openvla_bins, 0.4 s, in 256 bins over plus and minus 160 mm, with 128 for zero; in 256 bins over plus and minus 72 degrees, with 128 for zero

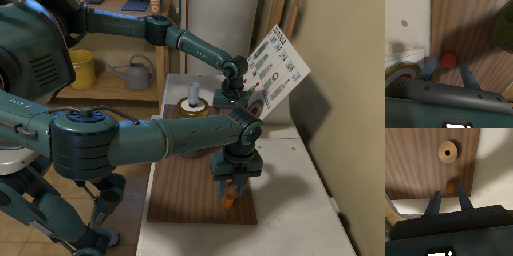R 96 159 665, -3 78 62, 98 -8 15, 39. L 119 -18 918, -4 77 64, -100 -8 3, 59. Base. Camera 608, 4 -78 -63

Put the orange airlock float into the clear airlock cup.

129 131 132 128 128 128 91 128 128 128 128 128 128 136 128 128 128
